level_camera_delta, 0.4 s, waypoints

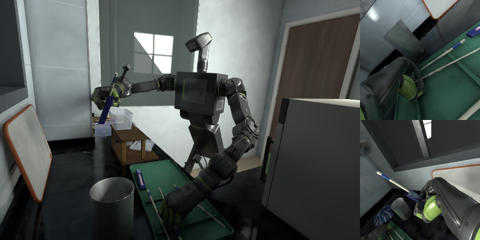R -248 115 633, 46 49 -74, -80 -14 -58, 8, tips 17 31 106, 18 63 108, 6 45 62, -11 42 56, -22 41 51. L 4 408 434, -19 98 -8, 89 20 41, 0, tips 18 -37 106, 19 -52 107, 7 -44 67, -10 -40 59, -21 -40 54. Base. Camera 1214, 2 23 97, 100 -7 0

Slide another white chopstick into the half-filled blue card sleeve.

R517553500522493528492t500505497i501492496m500500500r500500500l500500500 L500500500t501495498i501504498m500499496r500499498l500499499 B500500500
